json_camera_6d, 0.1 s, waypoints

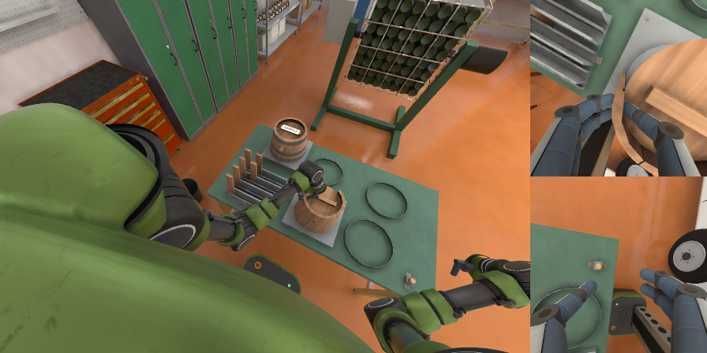R 695 384 630, 11 76 64, -26 64 -72, 59, tips 0 -39 145, 12 37 146, -12 37 146. L 199 103 883, -20 48 85, 98 18 12, 8, tips 0 12 145, 12 -13 146, -12 -13 146. Base. Camera 1004, 0 -51 -86
{"right": {"position": [0.695, 0.384, 0.630], "rotation": [0.960, 0.082, -0.268, -0.257, 0.642, -0.722], "gripper": 0.059, "thumb": [0.000, -0.039, 0.145], "index": [0.012, 0.037, 0.146], "middle": [-0.012, 0.037, 0.146]}, "left": {"position": [0.199, 0.103, 0.883], "rotation": [0.097, -0.857, 0.505, 0.975, 0.183, 0.124], "gripper": 0.008, "thumb": [0.000, 0.012, 0.145], "index": [0.012, -0.013, 0.146], "middle": [-0.012, -0.013, 0.146]}, "base": [0.000, 0.000, 0.000]}

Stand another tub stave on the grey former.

{"right": {"position": [0.694, 0.384, 0.630], "rotation": [0.961, 0.083, -0.265, -0.255, 0.641, -0.724], "gripper": 0.059, "thumb": [0.000, -0.039, 0.145], "index": [0.012, 0.038, 0.146], "middle": [-0.012, 0.038, 0.146]}, "left": {"position": [0.198, 0.095, 0.872], "rotation": [0.097, -0.857, 0.506, 0.975, 0.183, 0.124], "gripper": 0.019, "thumb": [0.000, 0.019, 0.145], "index": [0.012, -0.020, 0.147], "middle": [-0.012, -0.019, 0.147]}, "base": [0.000, 0.000, 0.000]}
